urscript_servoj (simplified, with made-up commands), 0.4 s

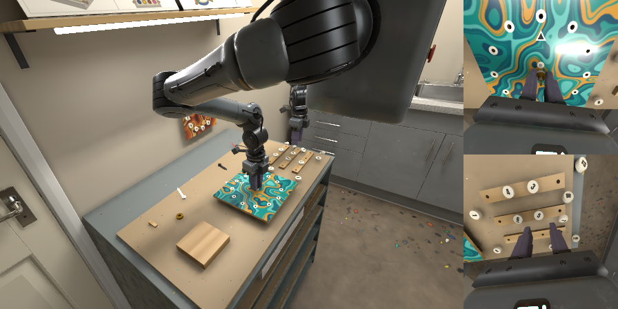R joints 79 69 -124 122 -52 -25 -46, 282 -343 104, 0 0 -100, 1 -100 0, 36. L joints 72 5 -119 99 -62 -22 -7, 292 -2 63, 0 0 -100, -17 -99 0, 19. Torso joints 766. Base. Camera -86 584 633, 55 -66 -52, -79 -61 -7
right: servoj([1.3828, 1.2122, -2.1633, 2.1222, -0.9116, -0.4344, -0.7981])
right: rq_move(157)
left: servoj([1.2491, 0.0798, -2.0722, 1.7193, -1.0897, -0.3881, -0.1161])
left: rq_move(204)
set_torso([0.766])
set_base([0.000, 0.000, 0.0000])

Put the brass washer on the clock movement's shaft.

left: servoj([1.2408, 0.0776, -2.0775, 1.7064, -1.0811, -0.3907, -0.1253])
left: rq_move(255)
